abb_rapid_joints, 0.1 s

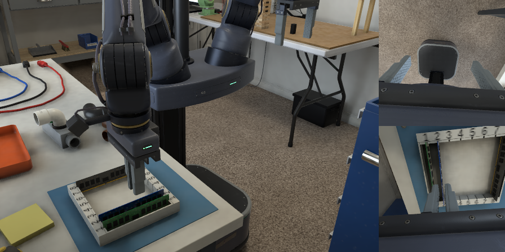R joints 29 43 -9 63 -11 63 65, 504 -537 73, 0 0 -100, -100 10 0, 10. L joints -37 35 -1 80 -16 78 41, 445 -14 254, 0 0 -100, 0 -100 0, 110. Torso joints 491. Camera 963 -795 460, -68 57 -46, 64 77 0
T_ROB_R: MoveAbsJ [29.2,42.8,-8.8,62.6,-11.5,63.3,64.6], vmax, fine, tool0;
T_ROB_R: g_MoveTo 10.1;
T_ROB_L: MoveAbsJ [-36.7,34.5,-0.7,80.1,-16.0,78.0,41.2], vmax, fine, tool0;
T_ROB_L: g_MoveTo 110.0;
Set_torso [491.3];

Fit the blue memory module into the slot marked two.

T_ROB_R: MoveAbsJ [26.6,39.7,-9.2,63.4,-11.8,66.4,66.2], vmax, fine, tool0;
T_ROB_R: g_MoveTo 10.7;
T_ROB_L: MoveAbsJ [-36.7,34.6,-0.7,80.0,-16.0,78.0,41.2], vmax, fine, tool0;
